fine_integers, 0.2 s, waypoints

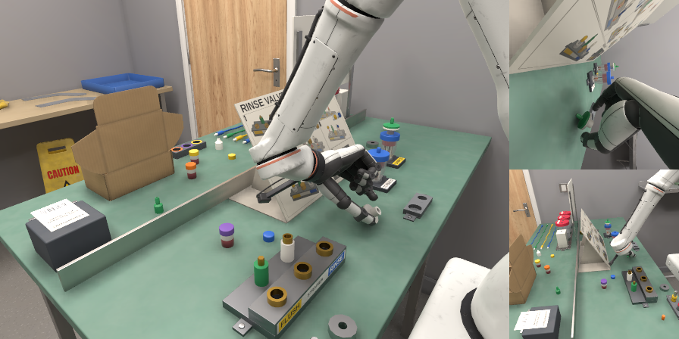R 373 -215 45, -63 -36 -69, 35 -92 17, 39, tips 21 25 176, 21 108 178, 9 62 105, -14 57 94, -31 56 85. Base. Camera 129 447 452, 60 -68 -42, -76 -65 -3
37342,-21487,4532,26173,3803,-10634,3866,2149,2475,17649,2129,10767,17826,873,6174,10528,-1426,5706,9384,-3051,5588,8492,0,0,0

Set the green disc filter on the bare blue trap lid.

37342,-21487,2932,26229,3786,-10540,3864,2151,2448,17649,2108,10784,17826,865,6112,10445,-1402,5744,9399,-3018,5592,8505,58,38,2
